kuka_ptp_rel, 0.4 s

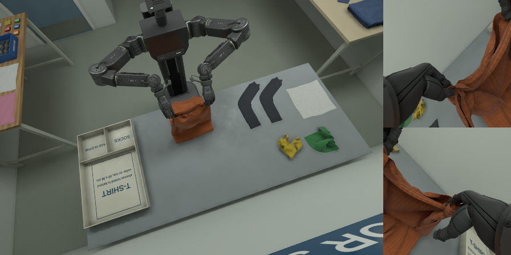R joints 111 46 -104 119 56 -66 76, 545 -115 270, 20 3 -98, 97 14 20, 60, tips 12 3 105, 18 75 105, 3 75 105, -11 76 102, -23 77 91. L joints 116 41 -113 115 56 -60 80, 564 105 262, 20 -3 -98, -97 13 -21, 0, tips 13 -31 105, 18 -43 106, 3 -42 107, -11 -39 103, -23 -40 92. Torso joints 713. Base. Camera 1029 -72 1187, -35 5 -93, 30 95 -7

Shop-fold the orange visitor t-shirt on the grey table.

R: PTP_REL {A1 -0.02, A2 -0.10, A3 0.06, A4 -0.18, A5 0.08, A6 0.02, A7 -0.10}
R: GRIP(59.8)
L: PTP_REL {A1 0.02, A2 0.03, A3 -0.04, A4 -0.03, A5 -0.06, A6 0.08, A7 -0.20}
